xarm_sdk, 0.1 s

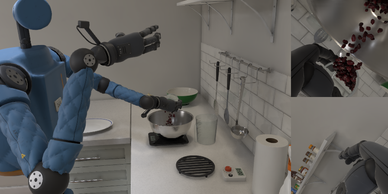R 430 -178 647, 22 96 16, 97 -23 6, 96, tips 17 -13 122, 29 106 124, 6 107 125, -18 107 121. L 601 403 218, 25 97 -5, -90 25 37, 72, tips 16 -6 124, 28 -94 125, 6 -95 125, -17 -91 121. Camera 418 -1027 702, 3 96 -29, 100 -5 -5
right.set_servo_cartesian([429.7, -177.5, 646.7, 19.5, -80.1, -122.7])
right.set_gripper_position(850)
right.move_thumb(16.8, -12.7, 121.9)
right.move_index(29.1, 105.9, 123.5)
right.move_middle(5.6, 107.0, 124.6)
right.move_ring(-18.0, 106.8, 121.1)
left.set_servo_cartesian([600.9, 402.8, 218.5, 98.2, 68.3, 173.1])
left.set_gripper_position(638)
left.move_thumb(16.1, -5.9, 124.2)
left.move_index(27.9, -94.0, 125.0)
left.move_middle(5.6, -94.9, 124.5)
left.move_ring(-16.5, -90.6, 120.9)

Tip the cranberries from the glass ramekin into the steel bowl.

left.set_servo_cartesian([599.5, 397.9, 232.1, 77.3, 67.8, 151.6])
left.set_gripper_position(509)
left.move_thumb(19.1, -38.9, 119.2)
left.move_index(27.1, -76.2, 126.1)
left.move_middle(5.6, -82.4, 123.8)
left.move_ring(-16.5, -88.6, 120.9)
